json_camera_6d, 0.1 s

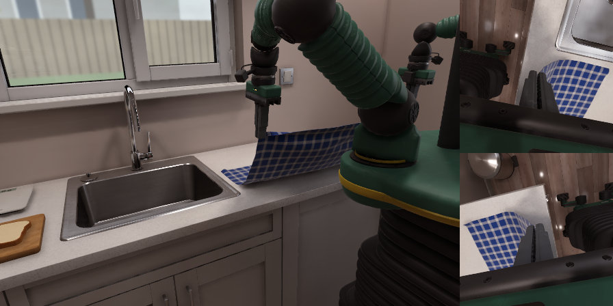R 670 -170 1105, 0 91 40, 44 36 -82, 3. L 89 -56 846, 0 91 41, -44 -37 82, 3. Base. Camera 1339, -5 -95 -30
{"right": {"position": [0.670, -0.170, 1.105], "rotation": [0.900, -0.180, 0.397, 0.436, 0.361, -0.824], "gripper": 0.003}, "left": {"position": [0.089, -0.056, 0.846], "rotation": [-0.900, 0.174, -0.399, -0.435, -0.368, 0.822], "gripper": 0.003}, "base": [0.000, 0.000, 0.000]}

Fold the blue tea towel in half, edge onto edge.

{"right": {"position": [0.670, -0.174, 1.103], "rotation": [0.900, -0.177, 0.399, 0.437, 0.356, -0.826], "gripper": 0.004}, "left": {"position": [0.089, -0.060, 0.845], "rotation": [-0.901, 0.175, -0.398, -0.435, -0.363, 0.824], "gripper": 0.004}, "base": [0.000, 0.000, 0.000]}
